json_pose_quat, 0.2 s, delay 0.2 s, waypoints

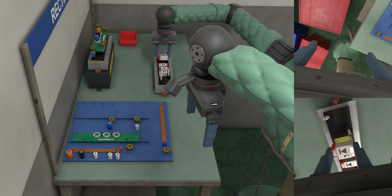R 482 -580 105, 0 1 -100, -98 20 0, 45. L 606 208 369, 0 0 -100, 0 -100 0, 110. Base. Camera 853 728 876, -17 -77 -61, -98 21 2
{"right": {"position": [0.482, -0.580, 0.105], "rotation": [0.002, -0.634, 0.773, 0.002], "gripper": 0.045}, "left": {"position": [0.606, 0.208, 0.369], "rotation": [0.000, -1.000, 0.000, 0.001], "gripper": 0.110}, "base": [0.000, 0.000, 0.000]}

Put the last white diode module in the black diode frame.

{"right": {"position": [0.480, -0.582, 0.091], "rotation": [0.002, -0.635, 0.773, 0.002], "gripper": 0.035}, "left": {"position": [0.606, 0.208, 0.368]}}
